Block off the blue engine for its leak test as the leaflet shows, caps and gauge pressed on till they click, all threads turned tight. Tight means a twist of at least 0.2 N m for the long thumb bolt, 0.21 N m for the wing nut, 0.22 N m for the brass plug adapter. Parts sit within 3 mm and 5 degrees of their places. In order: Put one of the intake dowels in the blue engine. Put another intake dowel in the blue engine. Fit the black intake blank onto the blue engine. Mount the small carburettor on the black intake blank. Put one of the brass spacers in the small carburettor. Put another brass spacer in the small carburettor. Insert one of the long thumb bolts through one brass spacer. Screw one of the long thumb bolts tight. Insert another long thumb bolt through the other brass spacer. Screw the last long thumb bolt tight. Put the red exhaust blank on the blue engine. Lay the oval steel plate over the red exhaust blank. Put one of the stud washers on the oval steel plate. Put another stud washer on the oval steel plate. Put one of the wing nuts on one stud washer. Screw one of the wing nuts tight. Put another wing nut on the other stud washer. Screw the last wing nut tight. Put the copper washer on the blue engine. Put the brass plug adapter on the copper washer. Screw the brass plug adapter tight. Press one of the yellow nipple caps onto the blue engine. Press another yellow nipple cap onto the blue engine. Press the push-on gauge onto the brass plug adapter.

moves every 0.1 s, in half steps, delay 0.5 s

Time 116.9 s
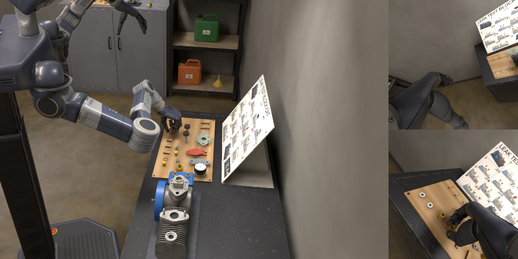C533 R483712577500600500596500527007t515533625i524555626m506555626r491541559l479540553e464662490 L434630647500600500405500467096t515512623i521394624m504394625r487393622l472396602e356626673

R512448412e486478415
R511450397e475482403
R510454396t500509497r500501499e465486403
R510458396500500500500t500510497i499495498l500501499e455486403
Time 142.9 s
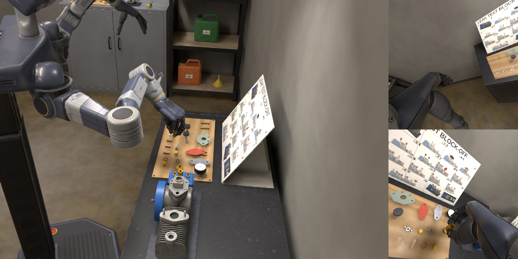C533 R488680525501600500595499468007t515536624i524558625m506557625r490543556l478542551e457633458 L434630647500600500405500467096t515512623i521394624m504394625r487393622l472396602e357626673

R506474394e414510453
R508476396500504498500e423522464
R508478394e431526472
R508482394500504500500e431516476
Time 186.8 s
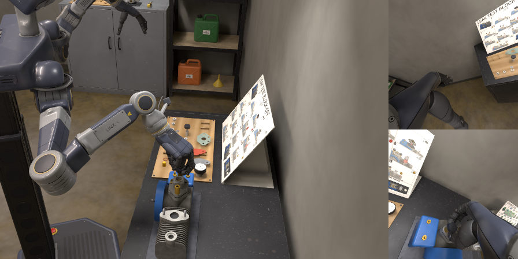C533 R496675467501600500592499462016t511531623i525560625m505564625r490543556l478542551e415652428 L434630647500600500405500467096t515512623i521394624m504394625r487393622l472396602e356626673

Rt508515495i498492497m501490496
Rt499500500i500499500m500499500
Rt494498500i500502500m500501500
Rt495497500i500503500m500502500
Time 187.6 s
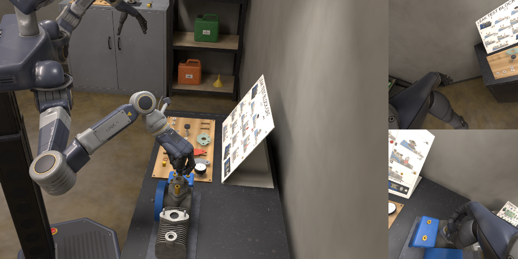C533 R496675467501600500592499462018t515530624i524561625m505566626r490543556l478542551e415652428 L434630647500600500405500467096t515512623i521394624m504394625r487393622l472396602e356626673

Rt502498501i499502500m501500500r500499503l501497504
Rr500500502l501498505
Rt501500500m501500500r500500502
Rr500500502
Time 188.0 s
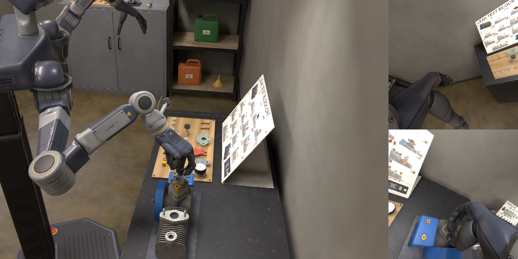C533 R495675467501600500592499461031t512524623i524568625m505571625r490542557l478541552e415652428 L434630647500600500405500467096t515512623i521394624m504394625r487393622l472396602e356626673

Rr500500502l500500502
Rr500500502
Rr500500502
Rr500500502
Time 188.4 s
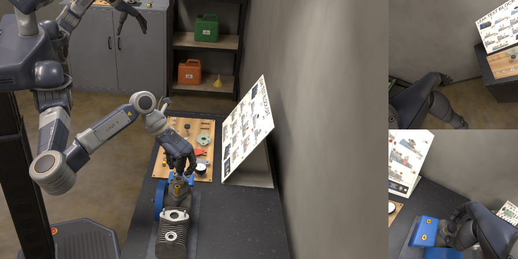C533 R496675467500600500592500462037t514521625i523573625m506573625r490541561l479539557e415652428 L434630647500600500405500467096t515512623i521394624m504394625r487393622l472396602e357626673

hold
R498500500500502500500
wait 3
R498480498t500499500i500501500m500501500
R497464497500498500500
R496466501500490500500
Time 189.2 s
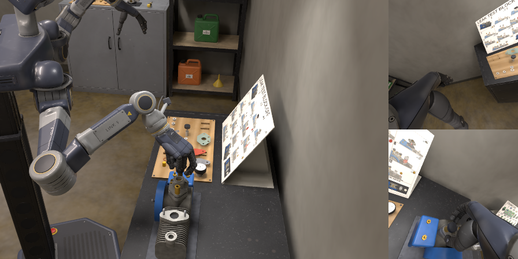C533 R496675467500600500592500461037t515521624i523573625m506573625r490541566l478539560e415652429 L434630647500600500405500467096t515512623i521394624m504394625r487393622l472396602e357626673

R497480513500480500500
R499488541500476500500
R501492569500476500500e537488512
R503500591500476500500e551486518
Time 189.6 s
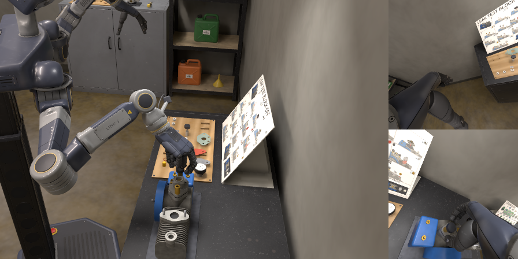C533 R496672467500600500592500461038t514521624i523573625m506573625r490541566l478539560e416651429 L434630647500600500405500467096t515512623i521394624m504394625r487393622l472396602e357626673

R503508602500476500500e556492521
R502514604500474500500e559498528
R500518602500474500500e561502534
R500520602502476500500e562504540
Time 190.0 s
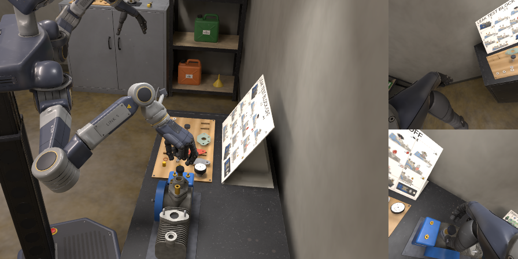C533 R496668473500600500597500475038t514520624i523573625m506573625r490541566l478539560e417649429 L434629647500600500405500467096t515512623i521394624m504394625r487393622l472396602e357626673

R502522602502476500500e560504542
R503522602500476500500e562504548
R502524602500476500500e558508549
R502526602502476500500e555508556
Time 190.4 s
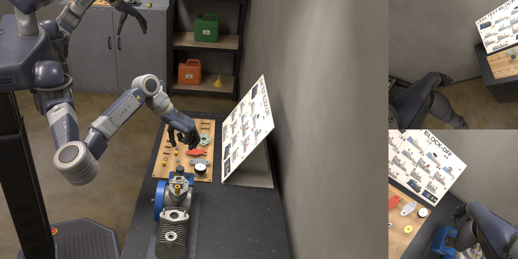C533 R497671494500600499600500493038t514520624i523573625m506573625r490541566l478539560e429647433 L434630647500600500405500467096t515512623i521394624m504394625r487393622l472396602e357626673

R501528600502476500500e551506558
R501530598500474498500e548506561
R501530598500474498500e542512561
R503530598502476500500e539514565
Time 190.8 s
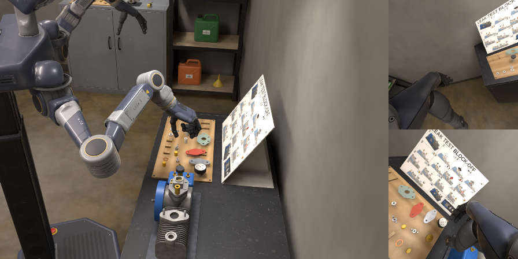C533 R498676517500600499599500511038t514520624i523573625m506573625r490541566l478539560e442648442 L434630647500600500405500467096t515512623i521394624m504394625r487393622l472396602e356626673

R503534598502476500500e535512568
R502536596502476500500e531512569
R502538596502476500500e525516570
R502544594502476500500e521518569
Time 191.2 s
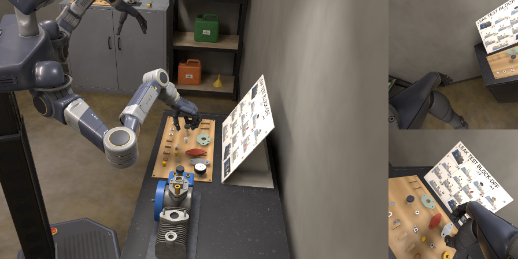C533 R499682539500600499595500530038t514520624i523573625m506573625r490541566l478539560e454649455 L434630647500600500405500467096t515512623i521394624m504394625r487393622l472396602e356626673

R502546585500476498500
R500540557
R500530529502496500500
R500516508
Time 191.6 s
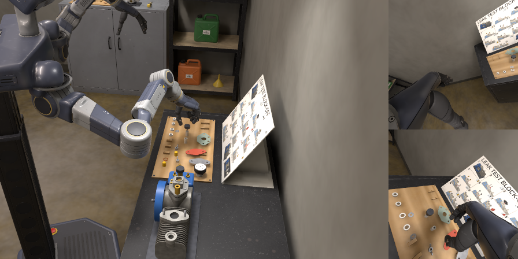C533 R500690561499600499588501547038t514520624i523573625m506573625r490541566l478539560e462652470 L434630647500600500406500467096t515512623i521394624m504394625r487393622l472396602e356626673

hold
hold
hold
hold
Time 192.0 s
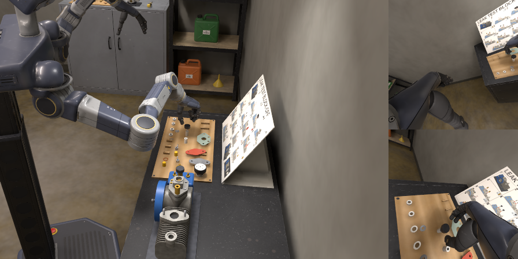C533 R500699577500600499581501558038t514520624i523573625m506574625r490541566l478539560e465655483 L434630648500600500405500467096t515512623i521394624m504394625r487393622l472396602e356626673

hold
hold
R499498496
hold
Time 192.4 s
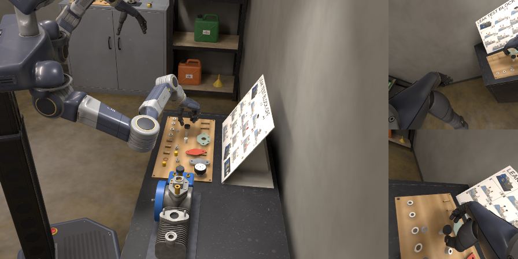C533 R500701578500600500581501558038t514520624i523573625m506574625r490541566l478539560e465657484 L434630647500600500405500467096t515512623i521394624m504394625r487393622l472396602e356626673

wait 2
R500514498
R500528498
R498526498
R498516498
hold
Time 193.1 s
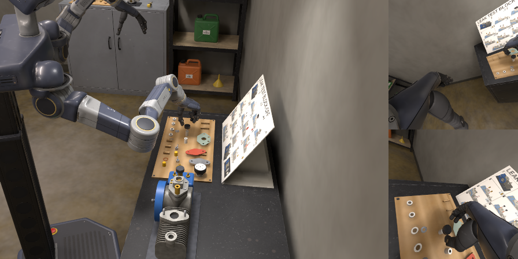C533 R500701577500600500581501558038t514520624i523573625m506574625r490541566l478539560e465657484 L434630647500600500405500467096t515512623i521394624m504394625r487393622l472396602e356626673

hold
hold
Rt501505500i500496500m500495500
hold
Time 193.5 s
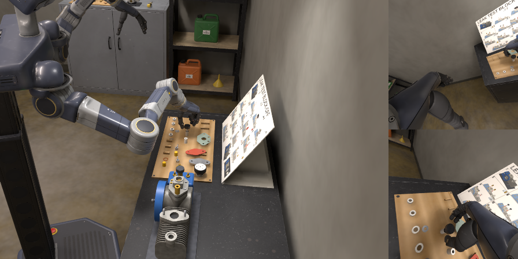C533 R500705577500600500581501558038t514520624i523573625m506574625r490541566l478539560e464659484 L434630647500600500405500467096t515512623i521394624m504394625r487393622l472396602e356626673

Rt500505500i500496500m500495500
Rt500504500i500496500m500495500
Rt500504500i500496500m500495500
Rt500504500i500496500m500495500
Rt500504500i500496500m500495500
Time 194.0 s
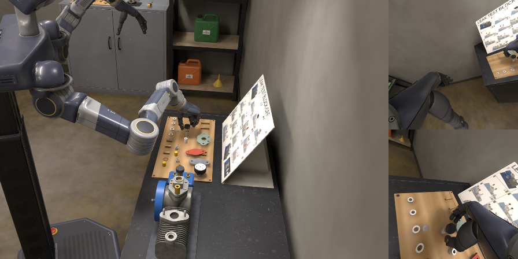C533 R500706577500600500581501558037t515521624i523573625m506572625r490541566l478539560e464660484 L434630647500600500405500467096t515512623i521394624m504394625r487393622l472396602e356626673

Rt500499500i500496500m500499500
Ri500495500
Rt500503499i501500500m500498499
Rt501511497i500499499m500495498r500500499l500500499
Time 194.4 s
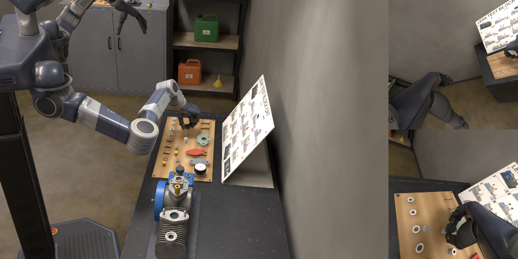C533 R500706577500600500581501558024t515527624i523567625m506565625r490541566l478539560e464660484 L434630647500600500405500467096t515512623i521394624m504394625r487393622l472396602e356626673

Rt501514497i499498499m500494498r500500497l501500497
Ri499496499
Ri499495499m499493498r500500497l501501497
Rr500500497l501500497
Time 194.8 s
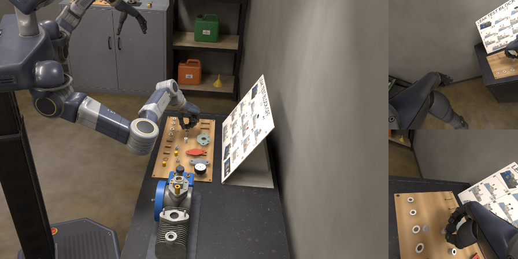C533 R500706578500600500581500558022t515526625i524563626m507564626r490541566l478539560e464659484 L434630647500600500405500467096t515512623i521394624m504394625r487393622l472396602e356626673

Rl500500498
Rm500493497r500500497l500500498
R497488497t501512497i499495498l500500498
R497466497r500501497l500501498e506478499
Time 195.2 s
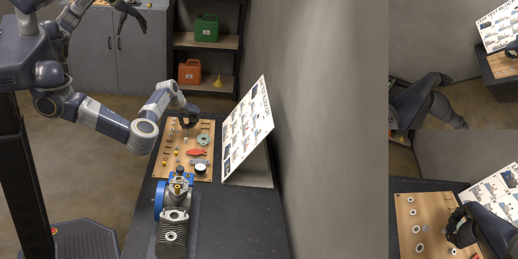C533 R500706577500600500581501558020t515529624i524564625m507563626r490541563l479539557e464660484 L434630647500600500405500467096t515512623i521394624m504394625r487393622l472396602e356626673

R500450498l500501498e508470500
R498444498t500513496e509472502
R497452495500494498500m500493497r499501499l500501499e505478497
R497466488500484498500r499501499l500501499e501484484
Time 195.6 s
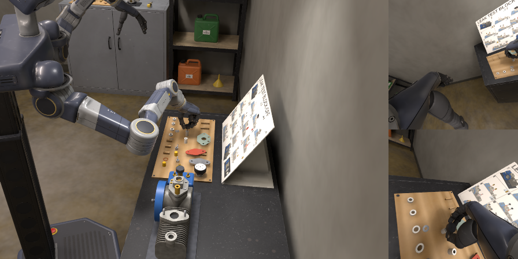C533 R500706578500600500581501558019t515529624i524563625m506563626r490540560l479539555e464660484 L434630647500600500405500467096t515512623i521394624m504394625r487393622l472396602e356626673

R500476482500478500500
R500480480500476500500t500514497i499494499m499492497r500501499
R498478472502472500500
R496474462502468500500t501514496i499494498
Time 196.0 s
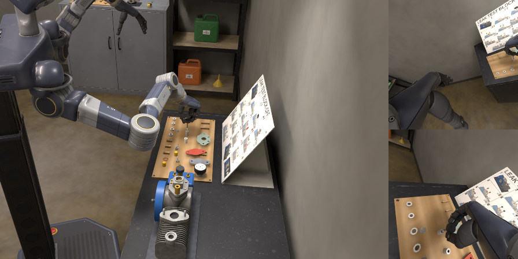C533 R500697577500600500581500558019t516529624i523563625m506563626r491541557l479541552e466654484 L434630647500600500406500467096t515512623i521394624m504394625r487393622l472396602e356626673

R496474454500466502500t501515496
R497474449500466502500
R497476449500466500500
R495476450500466500500e484498465
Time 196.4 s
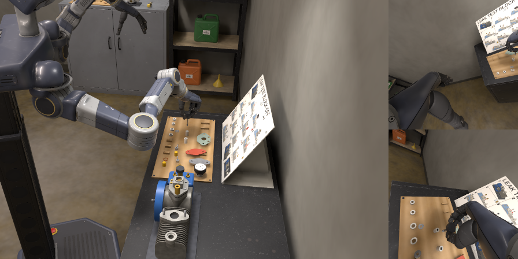C533 R500691574501600499572500569019t515529624i523563625m506563626r490542556l478542551e465652480 L434630647500600500405500467096t515512623i521394624m504394625r487393622l472396602e356626673

R497476449500468500500e485496466
R497478447500470500500e486498472
R495478450500470500500
R495480450500472500500
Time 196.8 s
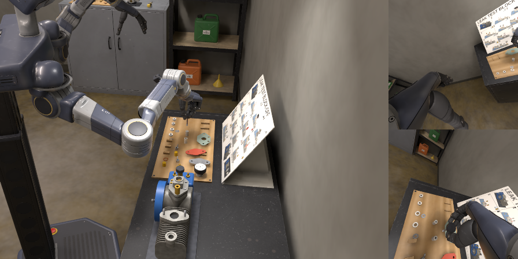C533 R500686565500600500553500585019t515529625i523563625m506563626r490543556l478542551e462652471 L434630647500600500405500467096t515512623i521394624m504394625r487393622l472396602e356626673

R497480449500474500500
R497480447498474500500
R497482447498474500500
R495482448500476500500
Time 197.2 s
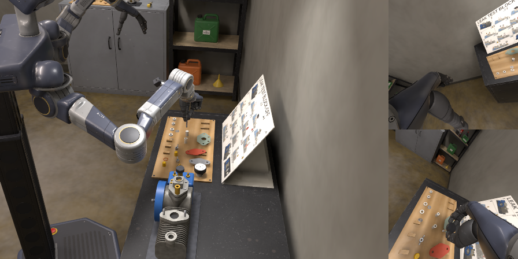C533 R499681555501600501531499595019t515529625i523563625m506563626r490543556l478542551e458652463 L434630647500600500405500467096t515512623i521394624m504394625r487393622l472396602e356626673

R495482450500478500500e493490485
R497482449500480500500e493488485
R497478437498476500500e493486485
R494472415498472502500e490484482
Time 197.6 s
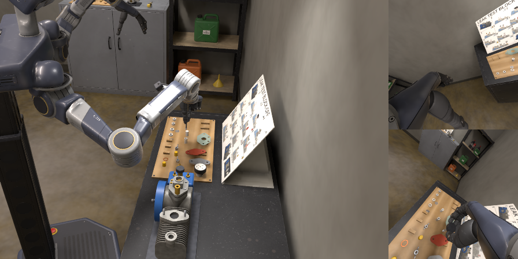C533 R499677544501600501510499599019t515529625i523563625m506563626r490543556l478542551e456652459 L434630647500600500405500467096t515512623i521394624m504394625r487393622l472396602e356626673

R493468401500470502500t500514496e485484477
R494468395500474500500e480480472
R494470395500480500500e479464468
R494472395498486500500e471446461
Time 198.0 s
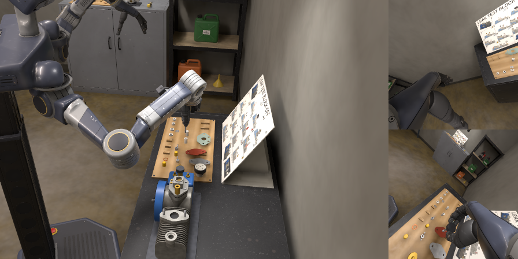C533 R498673533501600501493499600019t515529625i523563625m506563626r490543556l478542551e454651455 L434630647500600500405500467096t515512623i521394624m504394625r487393622l472396602e356626673

R494472395498492500500e464434459
R494474395e461436463 Le502498500
R494476395500502502500e461442470
R494478395500508502500e466460477
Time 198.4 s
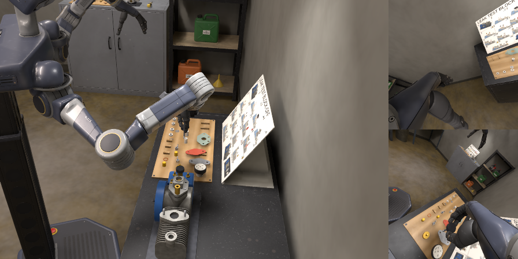C533 R498667513501600501473499596019t515529625i523563625m506563626r490543556l478542551e450648450 L434630647500600500405500467096t515512623i521394624m504394625r487393622l472396602e356626673

R493482393500514500500e462468477
R493486393500518500500e465468481
R494490395498524500500e470478484
R495502399498530500500e468494484
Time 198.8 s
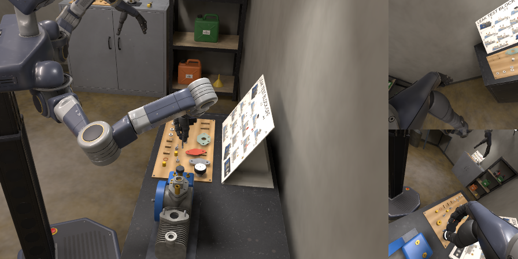C533 R497661490501600501466499594019t515529625i523563625m506563626r490543556l478542551e442635441 L434630647500600500405500467096t515512623i521394624m504394625r487393622l472396602e356626673

R492512418500530500500
R495520450500524500500
R498518480498516500500
R497510497
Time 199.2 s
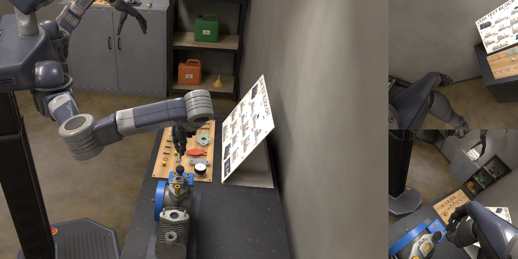C533 R496657467500600502475498597019t515529625i523563625m506563626r490543556l478542551e433627436 L434630647500600500405500467096t515512623i521394624m504394625r487393622l472396602e356626673

Rt500514496m500491496
hold
hold
hold
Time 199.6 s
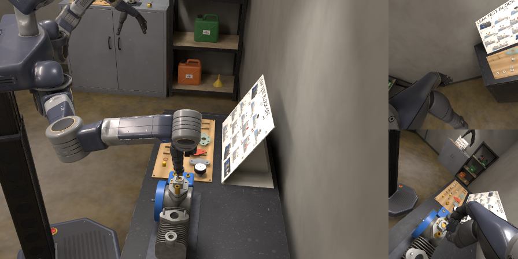C533 R495660449500600502496498600019t515529625i523563625m506563626r490543556l478542551e427628432 L434629647500600500405500467096t515512623i521394624m504394625r487393622l472396602e356625673

hold
R497498503
hold
hold
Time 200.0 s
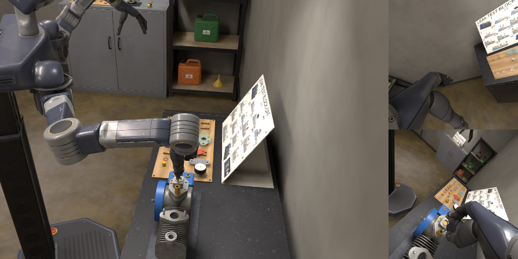C533 R495661448500600501499499600019t515529625i523563625m506563625r490543556l478542551e426628432 L434630647500600500405500467096t515512623i521394624m504394625r487393622l472396602e356625673

hold
R496504499502500498500
R496510499
R496510499500500498500
R498508500500500498500
hold
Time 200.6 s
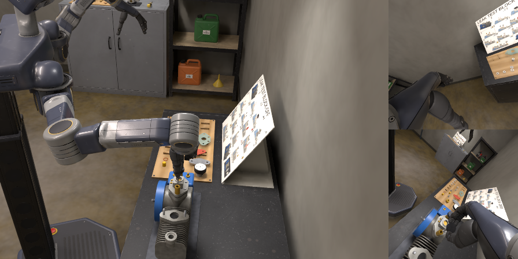C533 R495661449500600501499499600019t515529625i523563625m506563625r490543556l478542551e426628432 L434630647500600500405500467096t515512623i521394624m504394625r487393622l472396602e356625673

hold
hold
R496500501
R496504501
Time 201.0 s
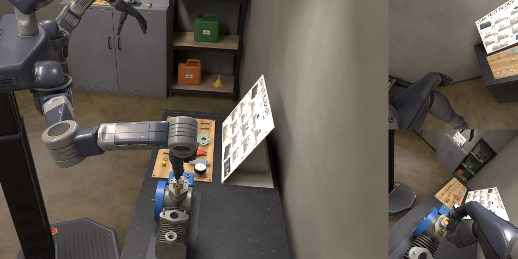C533 R494663448501600502499499600019t515529625i523563625m506563625r490543556l478542551e425630431 L434630647500600500405500467096t515512623i521394624m504394625r487393622l472396602e356625673

R498506500
R498506500
R498506500
R498506500
R498506500
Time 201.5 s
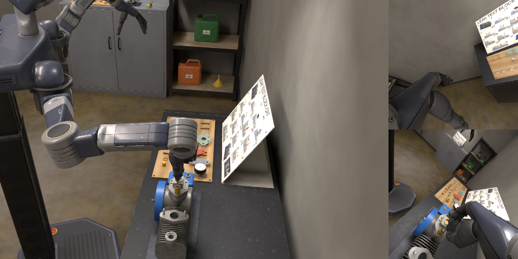C533 R494664448502600502498498600019t515529625i523563625m506563625r490543556l478542551e425630431 L434630647500600500405500467096t515512623i521394624m504394625r487393622l472396602e356625673

R497506503
hold
R496500501
R498502500
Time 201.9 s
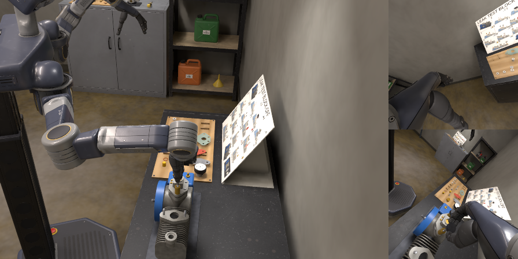C533 R495666448502600502499498600019t515529625i523563625m506563625r490543556l478542551e425631431 L434630647500600500405500467096t515512623i521394624m504394625r487393622l472396602e356625673

R498504500
hold
R496502501
R496502501
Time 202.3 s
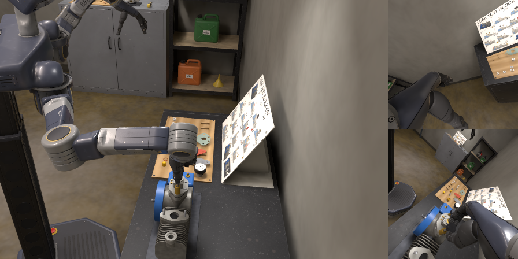C533 R495667449502600502498498600019t515529625i523563625m506563625r490543556l478542551e425632430 L434630647500600500405500467096t515512623i521394624m504394625r487393622l472396602e356625673

R498502500
R498502500
R498504500
hold
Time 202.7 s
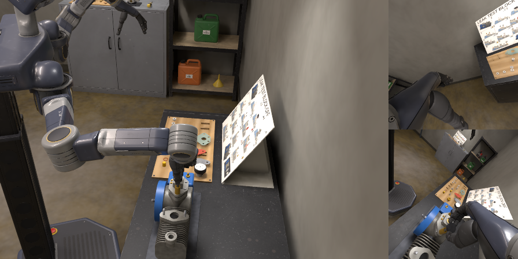C533 R495668449502600502498498600019t515529625i523563625m506563625r490543556l478542551e425633430 L434630647500600500405500467096t515512623i521394624m504394625r487393622l472396602e356625673

R496502501
R496502501
hold
R498502500
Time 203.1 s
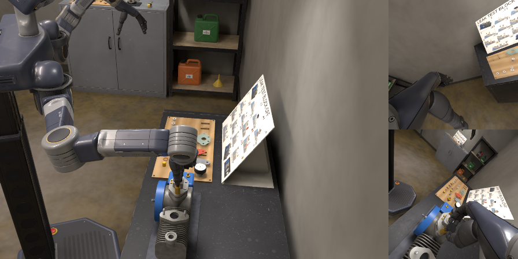C533 R495669449502600502498498600019t515529625i523563625m506563625r490543556l478542551e425633430 L434630647500600500405500467096t515512623i521394624m504394625r487393622l472396602e356625673

R498504500
hold
R496500501
R496502501
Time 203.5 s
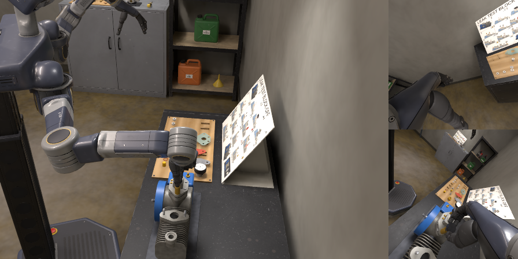C533 R495670449502600502498498600019t515529625i523563625m506563625r490543556l478542551e425634430 L434630647500600500405500467096t515512623i521394624m504394625r487393622l472396602e356625673

R498504500
R498502500
Rt499514496
hold
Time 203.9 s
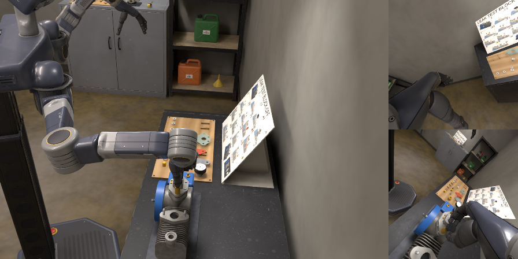C533 R495671448502600502498498600019t515529625i523563625m506563625r490543556l478542551e425634430 L434630647500600500405500467096t515512623i521394624m504394625r487393622l472396602e356625673

hold
R496500501
R496504501
R498508500
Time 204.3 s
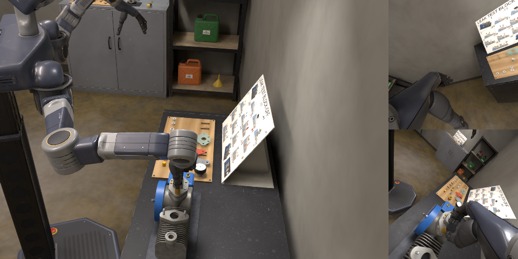C533 R495672448502600502498498600019t515529625i523563625m506563625r490543556l478542551e425635430 L434630647500600500405500467096t515512623i521394624m504394625r487393622l472396602e356625673

R498508500
R498506500
hold
R498504502
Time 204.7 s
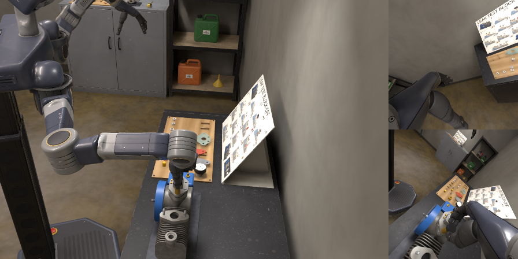C533 R495672449502600502498498600019t514529624i523563625m506563625r490543556l478542551e424635430 L434630647500600500405500467096t515512623i521394624m504394625r487393622l472396602e356625673

R498506502
hold
hold
R498504500500520502500t501516495i499496499m500493497
R498502500500558502500
